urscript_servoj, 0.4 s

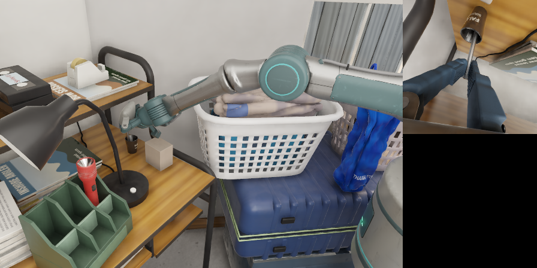R joints -13 81 43 96 -17 -91, 955 131 121, 81 -12 -57, 8 99 -11, 8. Torso joints 261. Camera 207 742 685, 48 -70 -53, -80 -59 6
servoj([-0.2200, 1.4219, 0.7546, 1.6802, -0.3031, -1.5947])
rq_move(233)
set_torso([0.261])

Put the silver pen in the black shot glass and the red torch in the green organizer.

servoj([-0.2287, 1.5083, 0.6093, 1.9284, -0.3430, -1.8637])
rq_move(255)
